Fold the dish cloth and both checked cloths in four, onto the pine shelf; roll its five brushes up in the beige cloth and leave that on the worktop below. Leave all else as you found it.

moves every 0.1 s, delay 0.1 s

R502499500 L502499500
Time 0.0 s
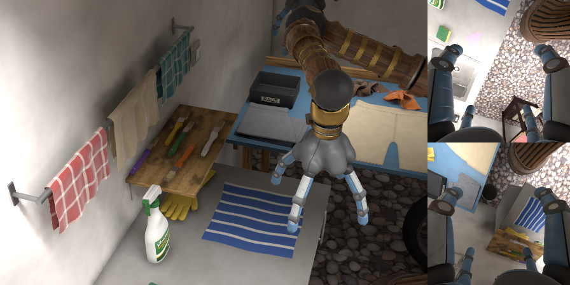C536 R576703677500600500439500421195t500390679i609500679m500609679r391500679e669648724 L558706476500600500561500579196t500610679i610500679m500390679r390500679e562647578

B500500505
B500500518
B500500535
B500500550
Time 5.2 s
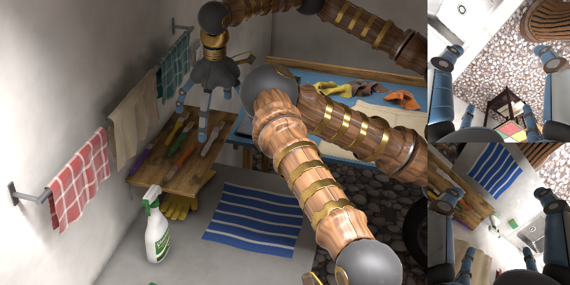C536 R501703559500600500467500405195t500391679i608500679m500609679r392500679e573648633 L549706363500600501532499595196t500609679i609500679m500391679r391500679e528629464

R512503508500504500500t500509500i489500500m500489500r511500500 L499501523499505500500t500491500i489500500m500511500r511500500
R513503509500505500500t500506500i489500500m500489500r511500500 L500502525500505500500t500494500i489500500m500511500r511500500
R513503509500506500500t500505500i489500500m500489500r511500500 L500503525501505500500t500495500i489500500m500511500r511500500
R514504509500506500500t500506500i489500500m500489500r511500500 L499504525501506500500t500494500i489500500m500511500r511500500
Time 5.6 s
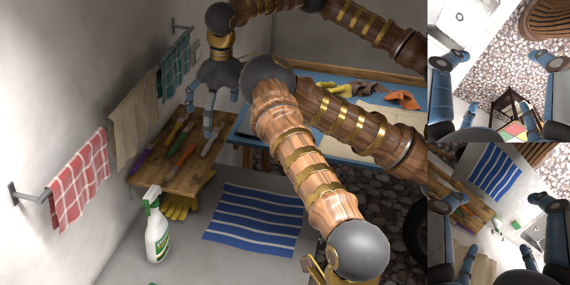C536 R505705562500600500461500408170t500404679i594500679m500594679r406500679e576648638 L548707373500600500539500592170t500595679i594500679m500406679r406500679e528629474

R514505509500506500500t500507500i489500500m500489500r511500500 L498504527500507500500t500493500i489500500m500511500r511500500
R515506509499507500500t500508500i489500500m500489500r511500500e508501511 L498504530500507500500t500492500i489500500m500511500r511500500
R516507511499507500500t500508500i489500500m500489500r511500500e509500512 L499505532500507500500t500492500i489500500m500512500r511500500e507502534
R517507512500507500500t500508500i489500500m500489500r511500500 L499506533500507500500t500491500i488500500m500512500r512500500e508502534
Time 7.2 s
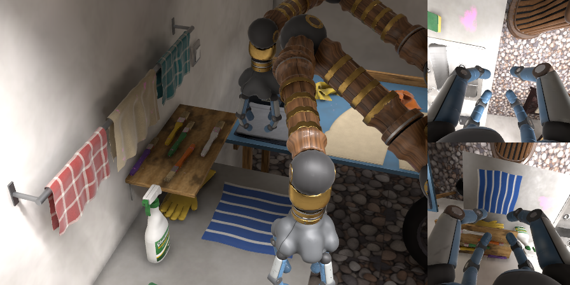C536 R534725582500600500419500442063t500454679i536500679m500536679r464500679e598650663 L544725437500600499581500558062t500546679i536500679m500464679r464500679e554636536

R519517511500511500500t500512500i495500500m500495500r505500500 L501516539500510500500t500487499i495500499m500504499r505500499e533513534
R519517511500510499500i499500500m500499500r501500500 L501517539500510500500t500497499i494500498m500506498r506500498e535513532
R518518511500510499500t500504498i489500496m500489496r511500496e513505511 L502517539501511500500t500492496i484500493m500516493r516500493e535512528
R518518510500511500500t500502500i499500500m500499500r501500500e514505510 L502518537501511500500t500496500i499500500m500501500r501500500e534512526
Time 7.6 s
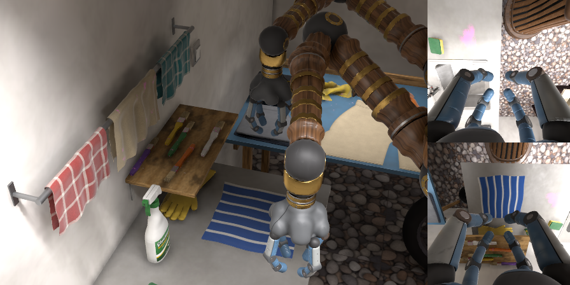C536 R541732587500600500411500454045t500466679i531500679m500531679r469500679e605652668 L544732453500600499589500546044t500534679i530500679m500470679r470500679e570641551

R517518509500511500500t500503499i496500498m500496498r504500498e513506510 L502518536501511500500t500494499i495500498m500505498r505500498e535512524
R517519509500510500500t500509497i491500496m500491496r509500496e513508510 L503519536501510500500t500491497i490500495m500509495r510500495e535512521
R517520509500510500500t500502501i503500501m500503501r497500501e513509510 L503520535501510500500t500500501i506500502m500494502r494500502e534512519
R517521509500510500500t500501499i498500499m500497499r502500499e512509509 L502521535501510501500e534513517
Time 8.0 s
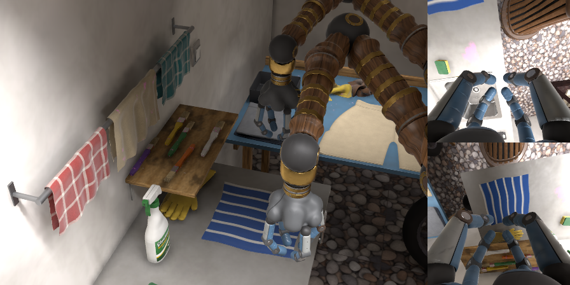C536 R549741592500600500405500470035t500471677i525500677m500525677r475500677e611654673 L545740470501600499595500531030t500527677i521500675m500478675r479500675e586646563

R516522508500510500500t500497502i508500503m500507503r492500503 L502522534501510501500i512500505r488500505e533514515
R516523508500509500500 L503522533501510500500m500495502e531514513
R515523508500509500500m500505502 L503523532501510500500e529513511
R515523508500509500500i502500501r498500501 L503524531501509501500
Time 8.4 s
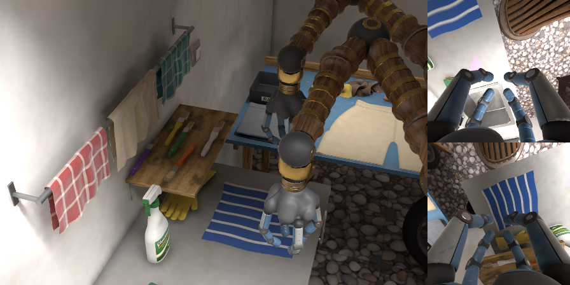C536 R557752597500600499401500486038t500471678i528500678m500528678r471500678e617658677 L546751488501600499599500514039t500529679i529500679m500471679r471500678e602653569

R514523507500509500500 L503524530501509501500
R514523506500509500500 L504523529501509500500
R513523507501509500500 L504523528501509500500
R513523506501508500500e508512506 L503524526501508501500e520512504
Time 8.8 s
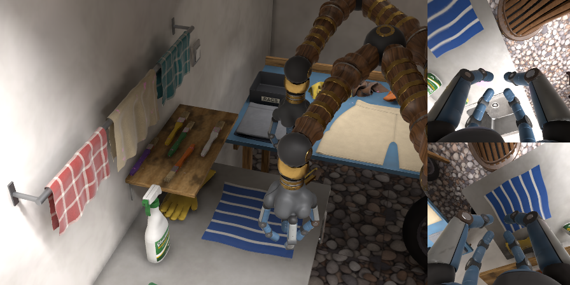C536 R562763601500600499400500501039t500471678i530500679m500530679r470500679e622664680 L548762502500600499600500500040t500529679i530500679m500470679r470500679e615660573

R512523505500508500500e509512506 L503524525501508501500
R511522506500508500500 L504522524501508500500
R511521506500507500500 L504521523501507500500e519523504
R511520504500507500500 L503516516501505500500e516523504
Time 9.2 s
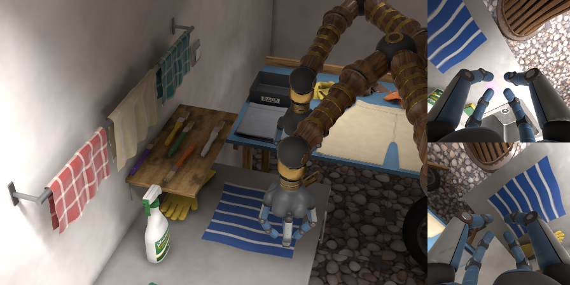C536 R567773604500600500401500512039t500471678i530500679m500530679r470500679e625670683 L549772512500600499599500489040t500529679i530500679m500470679r470500679e624666575

R510520504500507500500 L502507507501503500500e505512501
R507515503501505501500 L501501500e500500501
hold
R501500498500500500500 L500500497
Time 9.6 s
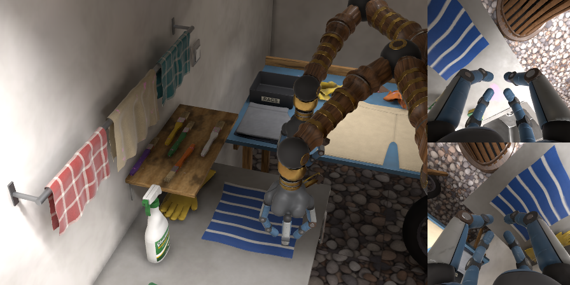C536 R571781606500600500402500521039t500471678i530500679m500530679r470500679e628676685 L550776518500600500599500483040t500529679i530500679m500470679r470500679e628671576

hold
R501499499
hold
hold
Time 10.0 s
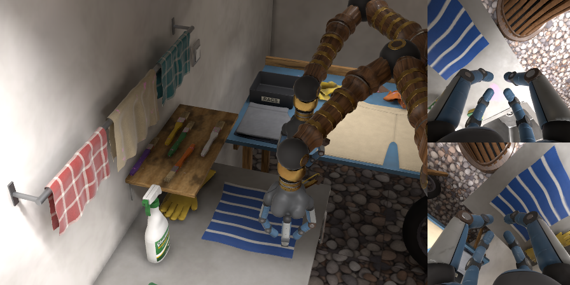C536 R571781606500600500402500521039t500471678i530500679m500530679r470500679e629676685 L549776517500600500599500484040t500529679i530500679m500470679r470500679e627671576

R501498497 L502499497
R501498497
hold
hold
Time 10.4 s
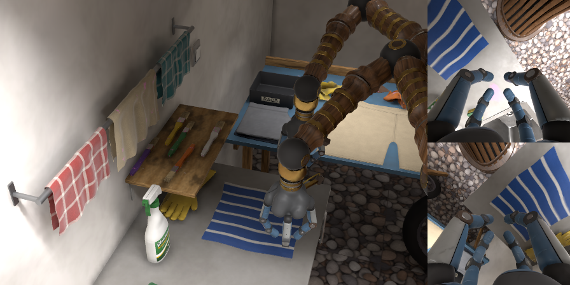C536 R571781606500600500402500521039t500471678i530500679m500530679r470500679e629676685 L550776517500600500599500484040t500529679i530500679m500470679r470500679e628671576

L500499499
L499499498500500501500
L496499497
L493500497500499501500e496508501
L490500496500499502500e496513501
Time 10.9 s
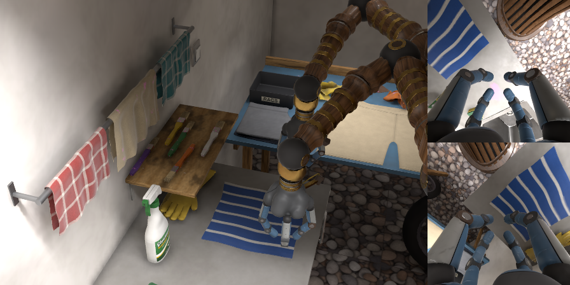C536 R571781606500600500402500521039t500471678i530500679m500530679r470500679e629676685 L549776517499600500599500484040t500529679i530500679m500470679r470500679e627671576

L488499494499499502500e495515501
L485498494499499502500e493517501
L482498494500499503500e491518501
L480498492500499504500e489520500
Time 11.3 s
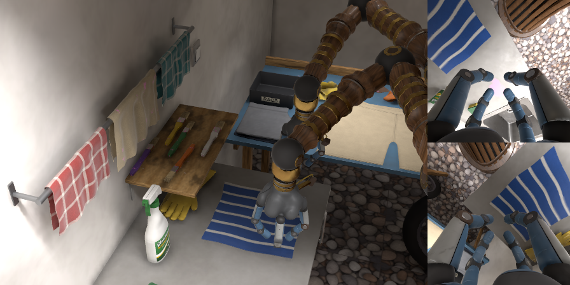C536 R571781606500600500402500521039t500471678i530500679m500530679r470500679e629676685 L544776515497600499599502485040t500529679i530500679m500470679r470500679e625678576

L478498491499499504500e490523500
L477498491499499503500e489527500
L475496490499499504500e486527498
L474497489498499504500e487531497
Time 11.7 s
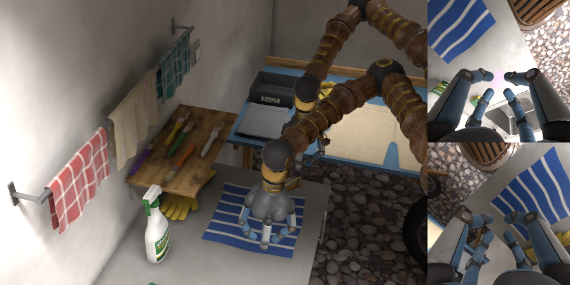C536 R571781606500600500402500521039t500471678i530500679m500530679r470500679e629676685 L533775512492600497599508487040t500529679i530500679m500470679r470500679e620688576

L474497489498500504500e485532495
L474497489498500504500e485532494
L474497488498500504500e484534492
L475497488498501503500e483537490
